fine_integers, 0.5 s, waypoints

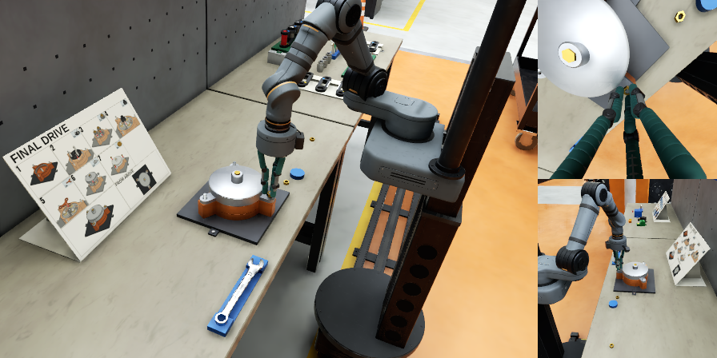R 365 299 97, 1 1 -100, -11 -99 -1, 14. Base. Camera 63 1203 818, 26 -77 -58, -92 -37 8
36472,29887,9742,-31296,1676,-73,1400,0,0,0

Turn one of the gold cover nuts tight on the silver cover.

36386,29947,9226,-25052,18933,82,1401,4,2,1
